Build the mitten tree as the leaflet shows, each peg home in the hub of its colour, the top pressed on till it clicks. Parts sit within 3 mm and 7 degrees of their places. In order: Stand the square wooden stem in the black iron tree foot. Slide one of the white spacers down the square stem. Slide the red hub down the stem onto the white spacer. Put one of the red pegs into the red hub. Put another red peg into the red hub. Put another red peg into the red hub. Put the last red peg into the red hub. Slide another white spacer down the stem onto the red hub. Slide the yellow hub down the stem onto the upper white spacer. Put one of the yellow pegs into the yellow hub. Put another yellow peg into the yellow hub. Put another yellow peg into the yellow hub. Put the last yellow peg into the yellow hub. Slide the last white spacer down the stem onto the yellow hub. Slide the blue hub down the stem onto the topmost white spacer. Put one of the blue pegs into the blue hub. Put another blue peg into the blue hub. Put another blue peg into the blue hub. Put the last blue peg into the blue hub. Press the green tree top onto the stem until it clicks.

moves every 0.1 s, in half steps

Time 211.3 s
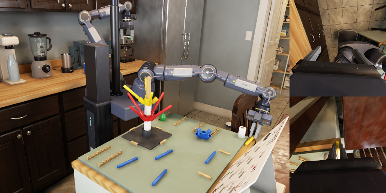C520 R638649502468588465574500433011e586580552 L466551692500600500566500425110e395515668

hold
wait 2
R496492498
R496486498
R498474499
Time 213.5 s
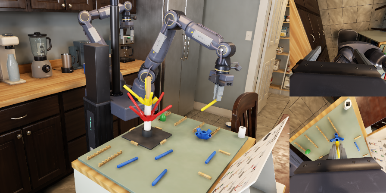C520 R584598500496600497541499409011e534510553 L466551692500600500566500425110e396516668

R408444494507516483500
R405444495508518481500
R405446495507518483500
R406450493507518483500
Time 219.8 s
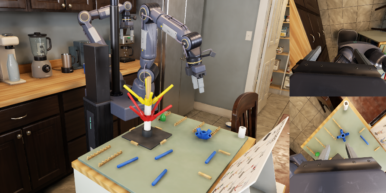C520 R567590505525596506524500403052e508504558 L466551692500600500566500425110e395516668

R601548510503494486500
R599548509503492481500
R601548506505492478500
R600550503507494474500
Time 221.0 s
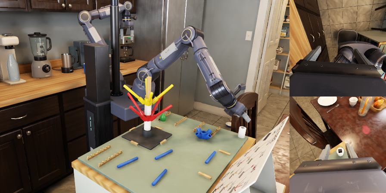C520 R624624503569567527536500407052e558532539 L466551692500600500566500425110e395516668

R511522492503500486500
R502506496
hold
R497498501
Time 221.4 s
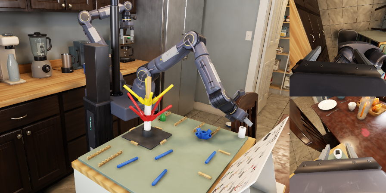C520 R626627501573562528536499407052e560536536 L466551692500600500566500425110e395516668

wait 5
R497496501
hold
hold
hold
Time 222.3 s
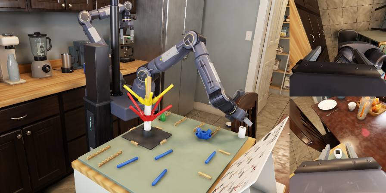C520 R625627501573562528536499407052e560536536 L466551692500600500566500425110e395516668

R498502504501498498500
R498506504
R496512503
R496518503500498500500
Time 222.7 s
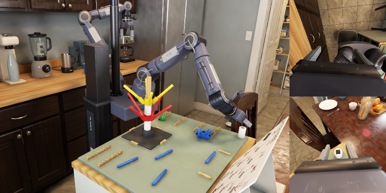C520 R625629502573561529537499407052e560537535 L466551692500600500566500425110e395516668

R496526503
R499530502500498500500
R497532501
R497530501
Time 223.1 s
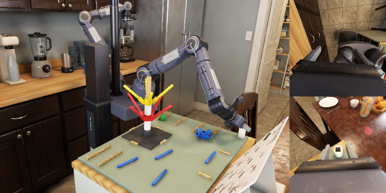C520 R625635502573561530539500408052e562541533 L466551692500600500566500425110e395516668

R497524501
R499518502
R499510502
R497506501
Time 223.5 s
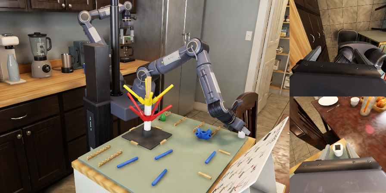C520 R625639502573561530539500408052e564544532 L466551692500600500566500425110e395516668

hold
hold
R500498500500500500460
R500498500500500500460
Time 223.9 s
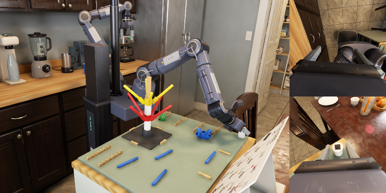C520 R625640502573561530539500408052e564544532 L466551692500600500566500425110e395516668

R499498502500500500460
hold
R497496501500500500460
R497498501500500500466
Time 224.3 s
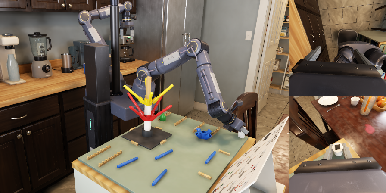C520 R625640502573562530539500408031e564544532 L466551692500600500566500425110e395516668

hold
hold
R500492500
R500486500
R497474501
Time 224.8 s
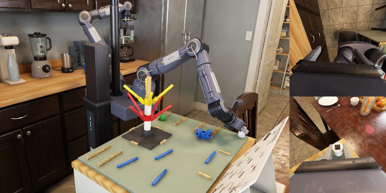C520 R625639502573561530538500408031e563544532 L466551692500600500566500425110e395516668

R496464503
R495444504
R492428507
R482412513
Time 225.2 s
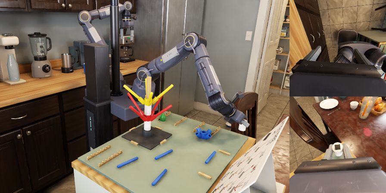C520 R625628503573561530538500408031e560536535 L466551692500600500566500425110e395516668

R471402521
R463398528
R459402530
R455402533
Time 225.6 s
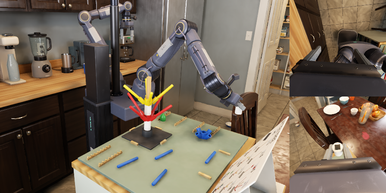C520 R618608508573561530538499408031e548521544 L466551692500600500566500425110e396516668

R454406535
R457416534
R463430528
R474448520
